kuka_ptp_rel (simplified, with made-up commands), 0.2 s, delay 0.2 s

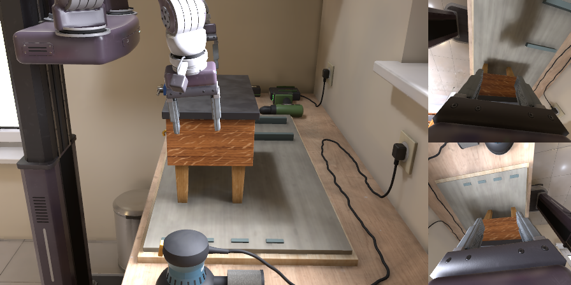R joints 48 26 38 84 17 38 -154, 351 -451 283, 9 17 -98, -100 -2 -9, 70. L joints -20 -2 60 100 30 15 -97, 347 51 286, 9 -17 -98, 100 3 9, 70. Torso joints 987. Base. Camera 393 -1267 589, -1 92 -39, 100 1 1

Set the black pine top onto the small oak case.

R: PTP_REL {A1 -0.19, A2 -0.17, A3 0.08, A4 0.19, A5 0.06, A6 -0.12, A7 0.12}
L: PTP_REL {A1 0.31, A2 -0.10, A3 0.10, A4 -0.03, A5 -0.01, A6 0.10, A7 -0.29}
